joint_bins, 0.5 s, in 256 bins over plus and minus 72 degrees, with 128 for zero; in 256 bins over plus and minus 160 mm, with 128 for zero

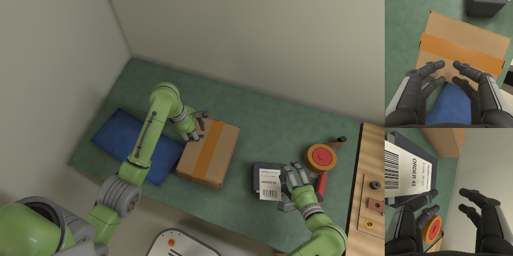R joints 29 -22 47 84 88 -95 -36, 557 -224 1005, 70 58 -42, 33 26 91, 40, tips 18 -28 146, 18 28 146, -18 28 147, -18 -28 146. L joints 1 -13 85 42 68 -133 79, 547 120 1023, 14 -31 -94, -91 -40 0, 15, tips 19 15 146, 18 -15 147, -18 -15 147, -18 15 147. Torso joints 762. Base. Camera 213 -97 1901, 35 25 -90, 46 -88 -6

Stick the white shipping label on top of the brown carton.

129 131 127 125 129 128 127 83 128 128 128 128 128 128 128 128 128 128 128 128 126 131 126 127 126 129 129 30 128 128 128 128 128 128 128 128 128 128 128 128 128 98 223 103
